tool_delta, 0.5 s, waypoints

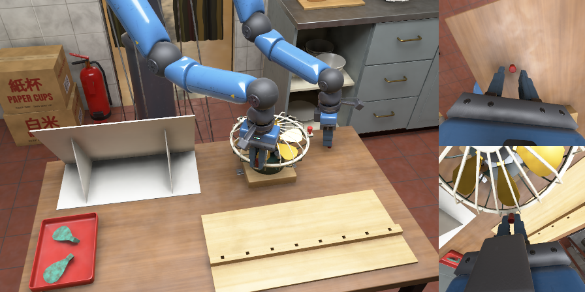R 96 752 775, 0 100 1, 94 0 -34, 13. L 353 866 1001, 13 99 -4, -28 0 -96, 32. Base. Camera 901, -1 67 75, 100 1 0

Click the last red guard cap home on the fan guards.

R500500496500500500515 L500500515500501500468 B500500500
